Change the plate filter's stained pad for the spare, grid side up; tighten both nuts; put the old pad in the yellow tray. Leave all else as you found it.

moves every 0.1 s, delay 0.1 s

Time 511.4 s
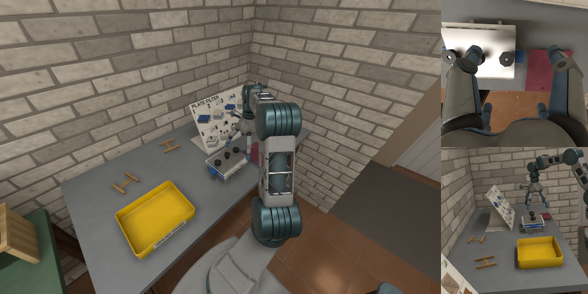C541 R534639416500600499600500509160t500408658i593500657m500593658r407500657e538561345

R545510526501468499500
R542515524501468499500
R529520518501472500500
R516521510501478500500
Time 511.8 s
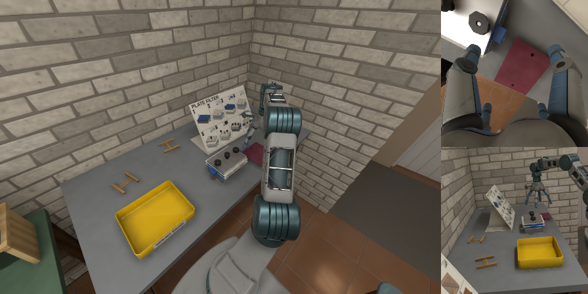C541 R554643427500600499584501553160t500406657i594500657m500593657r407500657e545570356

R506514504501488499500
hold
hold
hold
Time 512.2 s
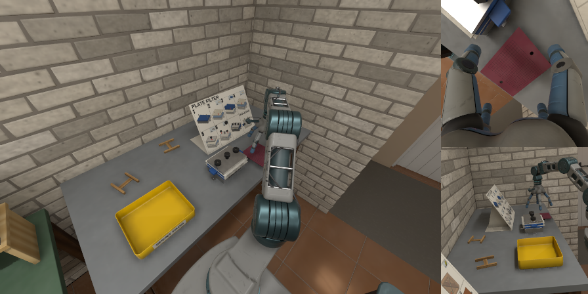C541 R558649430500600500572500570160t500406657i594500657m500593657r407500657e547574359

hold
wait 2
Ri502500499r498500499
Ri510500495r490500496
Ri515500492r480500489
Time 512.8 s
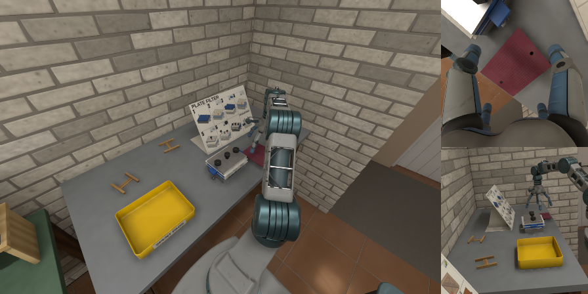C541 R558649430500600500572500569160t500406657i594500657m500593657r406500657e547574359

Ri521500488r479500488
Ri518500488r479500485
Ri514500490r485500489
Ri511500491r491500493
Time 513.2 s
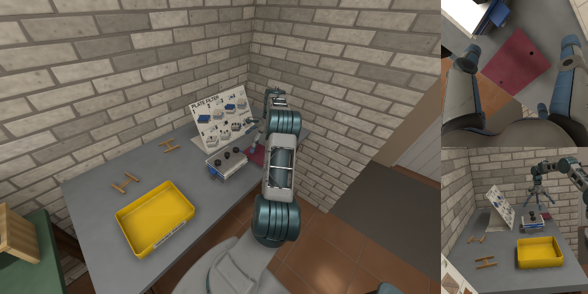C541 R558649430500600500572500569160t500406657i615500645m500593657r383500644e547574359

Rr495500496
hold
R500509500t500504501i501500499m500495502
R500526501500499500500t500514504i496500503m500479506r502500502
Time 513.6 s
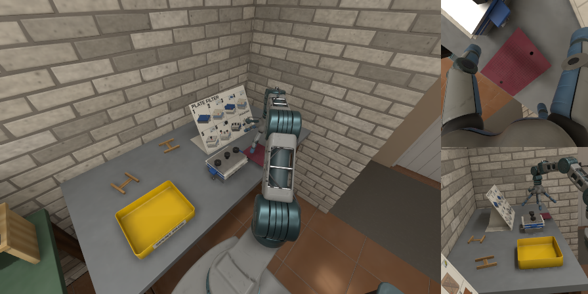C541 R558649430500600500572500569160t500406657i624500638m500593658r376500638e547574359

R500537501t500505502i500500501m500493503r501500500e504513505
R500537500t500515504i496500503m500476505r503500503
R499531499t500499499i502500499m500502499r500500499
R499525500t500511502i496500503m500484502r504500504
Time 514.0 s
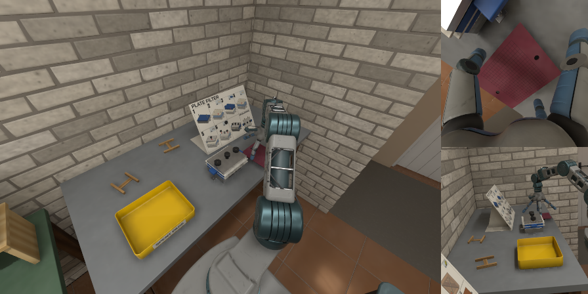C541 R558664430500600499571500570138t500419661i621500641m500576663r378500640e548578361

R499517500t500490496i503500497m500516495r498500498
R500508500t500502500i499500501m500498500r501500500
Rt500489496i504500497m500517494r497500497
Rt500494498m500513494
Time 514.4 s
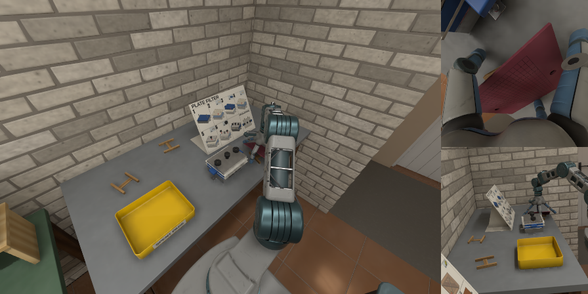C541 R558670430500600500572500570145t500417660i622500640m500581661r378500640e548580363

Rt500505498m500499496
Rt500502500i500500499m500497501r499500500
R500500500t500507502i498500502m500488504r503500503
Rt500502499i500500499m500495500r499500500
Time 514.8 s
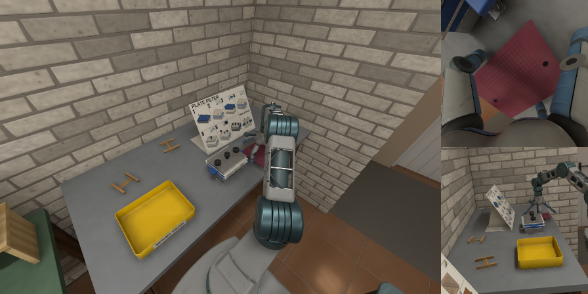C541 R558670430500600500571500570149t500417658i624500638m500585658r376500638e548580363

Rt500502499m500502499
Ri501500499m500506498
Rt500508502i499500501m500486503r501500501
Rt500524502i495500504m500461502r504500504
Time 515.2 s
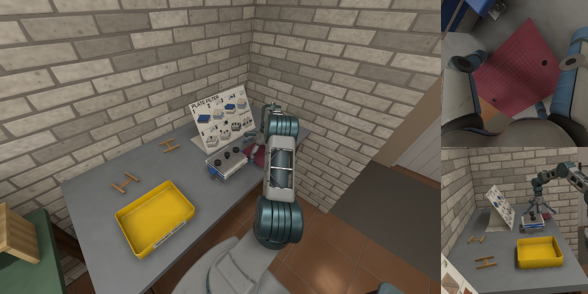C541 R558670430500600500571500570147t500419658i624500638m500585658r376500638e548580363

Rt500535500i493500506m500444497r507500506
Rr507500506
Ri493500505r507500506
Ri493500505r507500505
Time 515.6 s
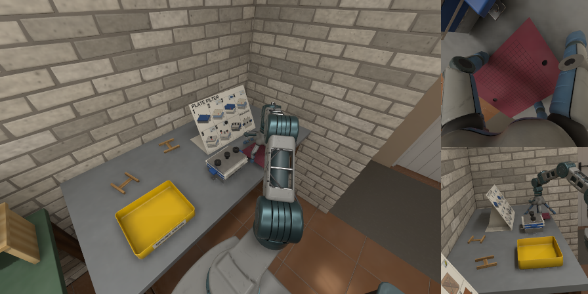C541 R558670430500600500571500570137t500423658i618500643m500580659r382500644e548580363

Ri493500505r507500505
Ri493500505r506500504
Ri493500505r507500505
R500496500i493500504r507500504
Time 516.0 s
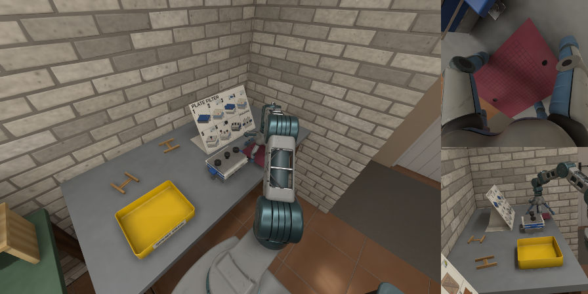C541 R558670430500600500571500570137t500423658i610500649m500580659r390500649e548580363

R500488500i493500504r505500503
R499476499500498500500i494500503r501500500
R499464497500495500500i494500503r502500501
R497456495500493500500i495500503r503500502
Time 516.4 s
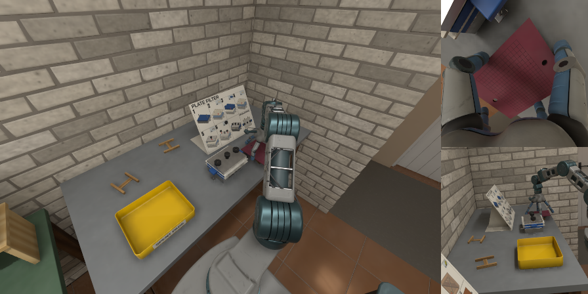C541 R558663429500600500570500572137t500423658i602500653m500580659r395500652e548578361

R493451492500491500500
R486451488499489500500e495484482
R479453483499488500500i499500500r500500499
R473460477499488500500
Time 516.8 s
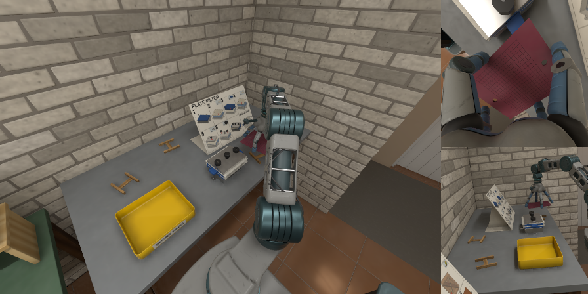C541 R554643425500600500559500581137t500424658i599500655m500580659r398500654e546571355

R466469473499488500500
R461478471499489500500i498500501r504500502
R459486469499489500500
R456493468499490501500
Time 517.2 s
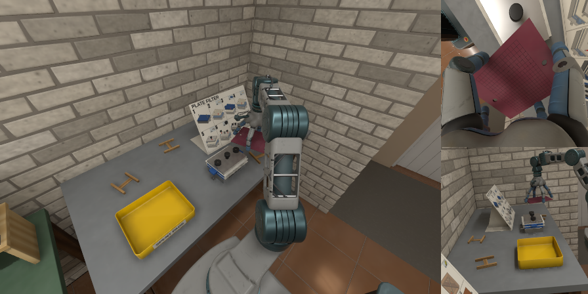C541 R539630414501600500544499590137t500424658i599500655m500580659r399500654e541562343

R455498467499490501500
R456500467499491500500
R455500467499491500500
R455500468499491501500
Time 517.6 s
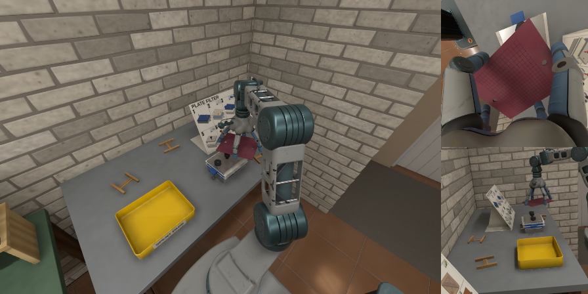C541 R521629400501600500531499595137t500424658i599500655m500580659r402500656e537555331

R456500468499491501500
R456500468499491501500
R455500468499491500500
R455500468499490500500
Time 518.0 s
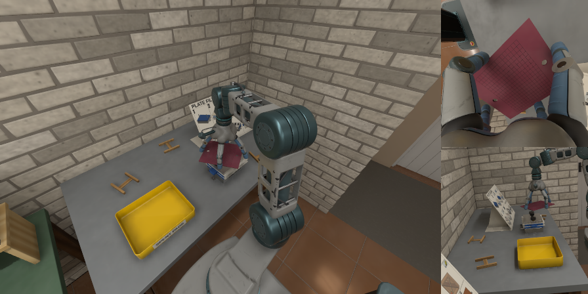C541 R502629386500600500518500598137t500424658i599500655m500580659r402500656e534552323

R456500468500490501500
R457500468500491501500
R456499468499491501500
R455500468499491500500
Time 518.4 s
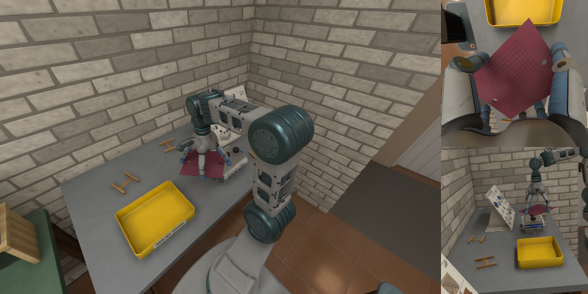C541 R483629372500600501504499600137t500424658i599500655m500580659r402500656e531551319

R456500468499491500500
R456500468499491501500
R457500468499491501500
R457502469500490500500e480504506
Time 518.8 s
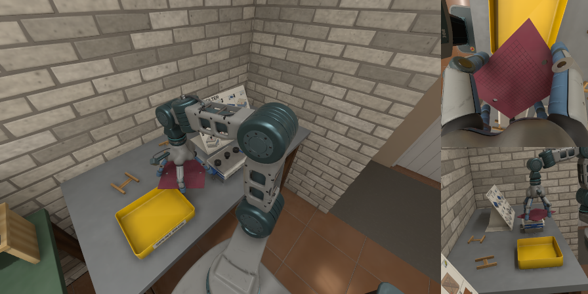C541 R464629358500600500491500600137t500424658i599500655m500580659r402500656e525551320

R456505469500490500500e475506505
R458512469499489501500
R461520471499488501500
R465530476500488501500
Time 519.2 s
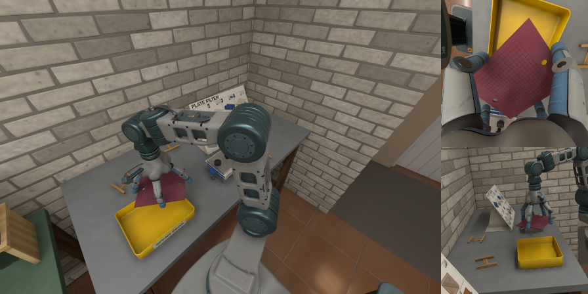C541 R446633345500600500475500597137t500424658i599500655m500580659r402500656e514553322

R473539481500488501500
R483541487500489501500
R491538493500491501500
R497527498500495501500
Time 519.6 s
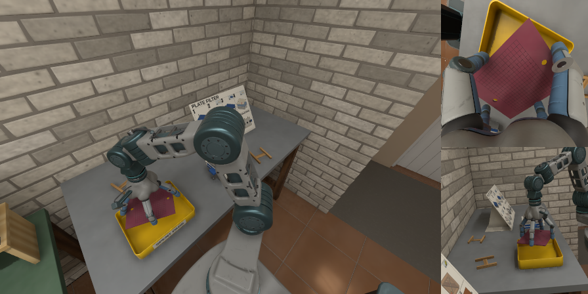C541 R436649337501600500459500591137t500424658i599500655m500580659r402500656e502555323

R501512500
hold
R500500500
hold
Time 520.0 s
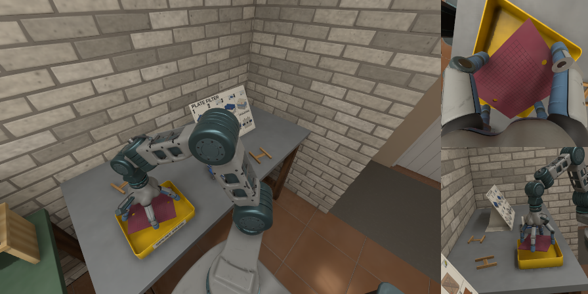C541 R435654336500600500457500590137t500424658i599500655m500580659r402500656e499557324

hold
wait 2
R504507504500496500500
R507514506500494500500
R506518505500496500500
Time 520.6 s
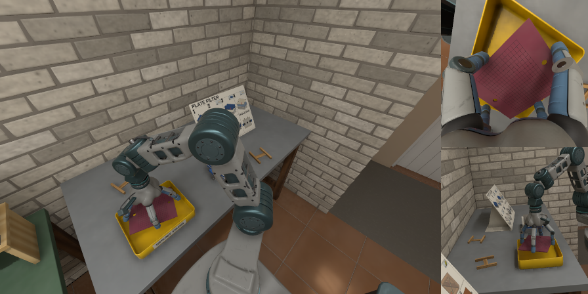C541 R436656337500600500454500589137t500424658i599500655m500580659r402500656e499557324

R502519502500498500500
R501519501
R500519500
R501519500
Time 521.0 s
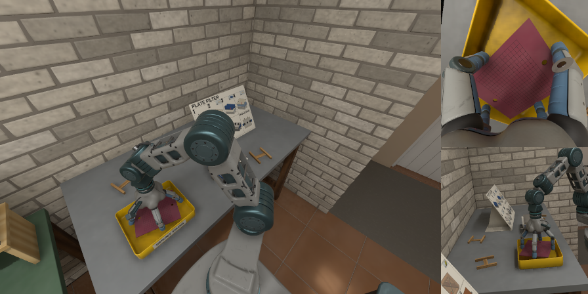C541 R437664338500600500451500587137t500424658i599500655m500580659r402500656e496558325

R500517500
R500510500
hold
hold
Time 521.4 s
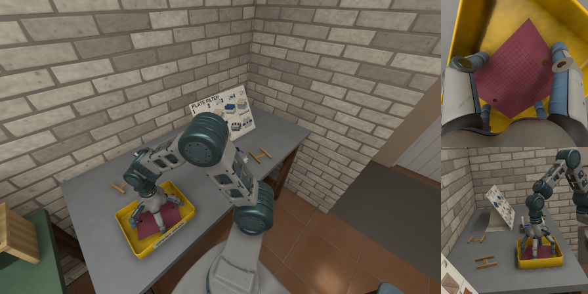C541 R437670338500600500451500587137t500424658i599500655m500580659r402500656e493560326

hold
Rt500524501m500461500
Rt500508501i499500500m500487502
R500499500t500499500i501500500m500501500
Rt500497500i500500501m500503500
Rt500495500i499500500m500504500
Rt500491500i511500493m500506500r487500493
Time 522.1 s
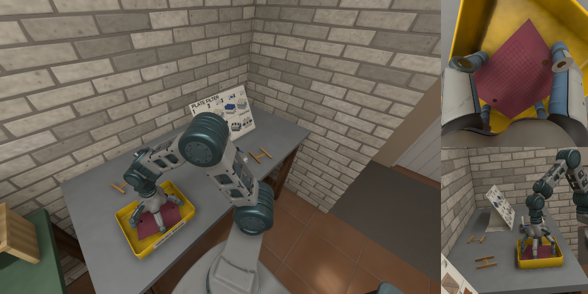C541 R437670338500600500451500587142t500421658i600500655m500583658r402500656e493560326

Ri516500490r485500491
Ri515500491m500502499r485500491
Ri514500490r489500492
R500499500500503500500i509500492r490500492
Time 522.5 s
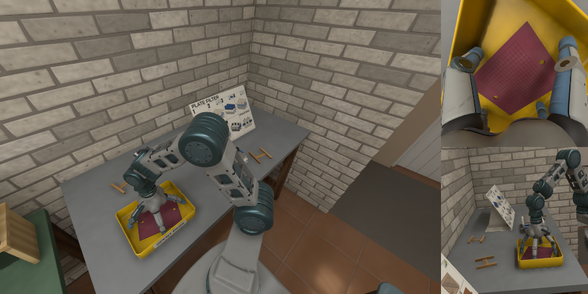C541 R437670338500600500451500587156t500413658i613500648m500588658r390500649e493560326

R500496500500506500500i508500493r491500493
R500489500500510500500i505500496r490500492
R500480500500512500500i509500493r488500490
R500469500500510500500i509500492r488500489
